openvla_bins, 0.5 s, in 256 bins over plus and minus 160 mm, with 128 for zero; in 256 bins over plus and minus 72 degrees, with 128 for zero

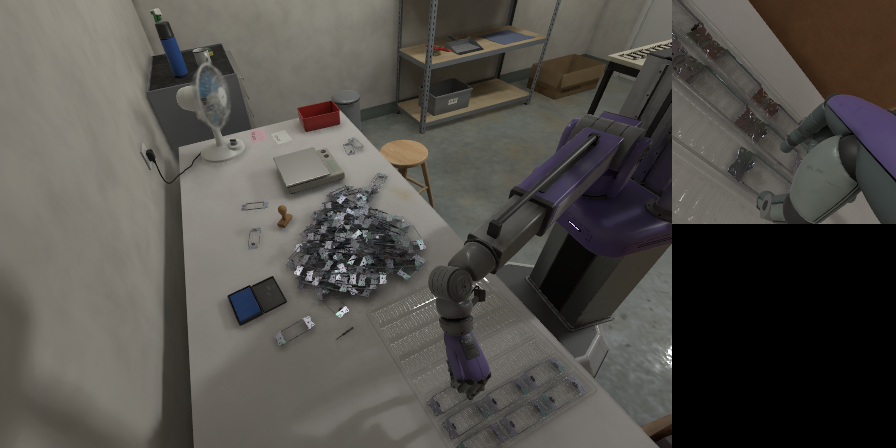R 271 338 733, -7 78 62, 38 60 -71, 24, tips 14 17 123, 15 77 123, 7 34 80, -8 30 73, -18 31 65. Base. Camera 819, -9 -73 -68

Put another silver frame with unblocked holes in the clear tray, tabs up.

104 87 152 149 183 142 66 128 128 128 128 128 128 128 129 131 128 129 130 128 129 130 128 128 128
